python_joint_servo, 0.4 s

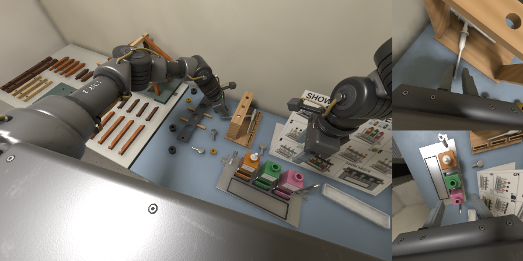R joints 118 31 -112 137 -68 11 113, 386 -206 263, 0 0 -100, 99 -16 0, 60. L joints 76 12 -103 61 -42 9 -115, 634 21 50, 11 -49 -86, -97 -23 1, 20. Torso joints 796. Base. Camera 117 19 677, 50 15 -85, 29 -96 0
right.servo_j([2.053, 0.533, -1.958, 2.393, -1.186, 0.186, 1.975])
right.gripper.move(0.060)
left.servo_j([1.325, 0.202, -1.805, 1.068, -0.732, 0.160, -2.002])
left.gripper.move(0.020)
torso.move(0.796)
base.move(0.000, 0.000, 0.000)

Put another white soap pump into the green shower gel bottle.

right.servo_j([2.052, 0.534, -1.959, 2.391, -1.186, 0.187, 1.972])
left.servo_j([1.324, 0.193, -1.812, 1.061, -0.732, 0.152, -2.004])
